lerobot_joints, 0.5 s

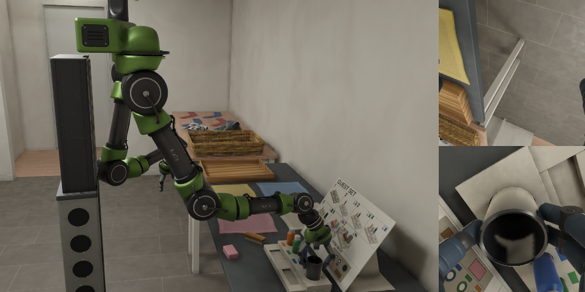R joints 0 20 69 -22 -54 -145, 649 -258 882, 0 0 -100, -88 48 0, 48, tips 0 -33 145, 12 32 146, -12 33 147. L joints 33 -23 126 -28 -108 -34, 281 427 949, 33 35 -88, -94 6 -33, 126, tips 0 75 145, 12 -74 147, -12 -74 147. Torso joints 748. Base. Camera -13 -1257 1632, 28 92 -28, 96 -28 3
{"right_j1.pos": 0.4, "right_j2.pos": 20.0, "right_j3.pos": 68.9, "right_j4.pos": -21.8, "right_j5.pos": -54.4, "right_j6.pos": -144.8, "right_grip.pos": 38, "right_thumb_x.pos": 0.0, "right_thumb_y.pos": -32.5, "right_thumb_z.pos": 145.0, "right_index_x.pos": 11.5, "right_index_y.pos": 32.5, "right_index_z.pos": 146.4, "right_middle_x.pos": -11.5, "right_middle_y.pos": 32.7, "right_middle_z.pos": 146.7, "left_j1.pos": 33.1, "left_j2.pos": -23.3, "left_j3.pos": 125.9, "left_j4.pos": -28.0, "left_j5.pos": -108.3, "left_j6.pos": -33.5, "left_grip.pos": 100, "left_thumb_x.pos": 0.0, "left_thumb_y.pos": 75.2, "left_thumb_z.pos": 145.4, "left_index_x.pos": 11.5, "left_index_y.pos": -74.1, "left_index_z.pos": 146.5, "left_middle_x.pos": -11.5, "left_middle_y.pos": -74.1, "left_middle_z.pos": 146.5, "t1.pos": 748.4, "forward.pos": 0.0, "left.pos": 0.0, "turn_left.pos": 0.0}

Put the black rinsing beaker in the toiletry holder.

{"right_j1.pos": 0.4, "right_j2.pos": 20.0, "right_j3.pos": 68.8, "right_j4.pos": -21.8, "right_j5.pos": -54.2, "right_j6.pos": -144.6, "right_grip.pos": 48, "right_thumb_x.pos": 0.0, "right_thumb_y.pos": -40.0, "right_thumb_z.pos": 145.3, "right_index_x.pos": 11.5, "right_index_y.pos": 40.0, "right_index_z.pos": 146.6, "right_middle_x.pos": -11.5, "right_middle_y.pos": 39.7, "right_middle_z.pos": 146.8, "left_j1.pos": 33.1, "left_j2.pos": -23.3, "left_j3.pos": 125.9, "left_j4.pos": -28.0, "left_j5.pos": -108.3, "left_j6.pos": -33.5, "left_grip.pos": 100, "left_thumb_x.pos": 0.0, "left_thumb_y.pos": 75.2, "left_thumb_z.pos": 145.4, "left_index_x.pos": 11.5, "left_index_y.pos": -74.1, "left_index_z.pos": 146.5, "left_middle_x.pos": -11.5, "left_middle_y.pos": -74.1, "left_middle_z.pos": 146.5, "t1.pos": 748.5, "forward.pos": 0.0, "left.pos": 0.0, "turn_left.pos": 0.0}
